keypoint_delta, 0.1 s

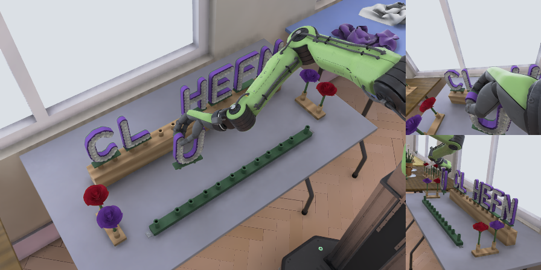R -66 982 760, -62 72 -33, -51 -4 86, 24, tips 16 26 124, 20 65 125, 5 65 125, -13 60 121. Base. Camera 2055, 1 79 62, 100 -1 0

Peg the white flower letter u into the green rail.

R501525499492498513507499488t502531489i500482494m500490496r500496499 B500500500
